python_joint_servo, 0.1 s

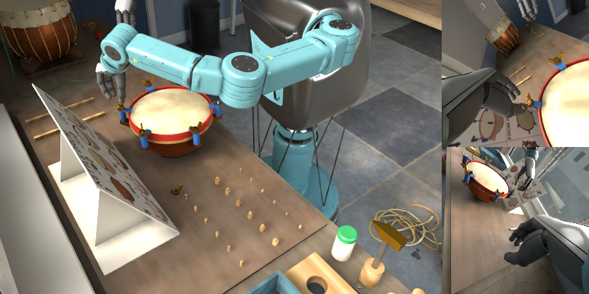R joints 95 77 -67 107 106 -70 -23, 502 -330 211, 0 0 -100, 62 78 0, 26, tips 15 26 125, 24 67 126, 6 67 125. L joints 105 18 -81 67 100 -64 -22, 631 19 197, 0 0 -100, -37 93 0, 24, tips 17 -27 125, 20 -67 126, 4 -66 126. Torso joints 187. Base. Camera 727 935 790, -30 -68 -67, -91 41 -1
right.servo_j([1.656, 1.348, -1.165, 1.864, 1.855, -1.217, -0.397])
right.gripper.move(0.026)
right.move_thumb(0.015, 0.026, 0.125)
right.move_index(0.024, 0.067, 0.126)
right.move_middle(0.006, 0.067, 0.125)
left.servo_j([1.834, 0.319, -1.412, 1.162, 1.752, -1.124, -0.387])
left.gripper.move(0.024)
left.move_thumb(0.017, -0.027, 0.125)
left.move_index(0.020, -0.067, 0.126)
left.move_middle(0.004, -0.066, 0.126)
torso.move(0.187)
base.move(0.000, 0.000, 0.000)

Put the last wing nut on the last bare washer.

right.servo_j([1.657, 1.347, -1.165, 1.865, 1.854, -1.218, -0.395])
right.gripper.move(0.027)
right.move_thumb(0.015, 0.027, 0.125)
right.move_middle(0.005, 0.068, 0.126)
left.servo_j([1.849, 0.346, -1.357, 1.068, 1.812, -1.221, -0.544])
left.gripper.move(0.028)
left.move_thumb(0.016, -0.025, 0.124)
left.move_index(0.023, -0.068, 0.126)
left.move_middle(0.006, -0.068, 0.126)
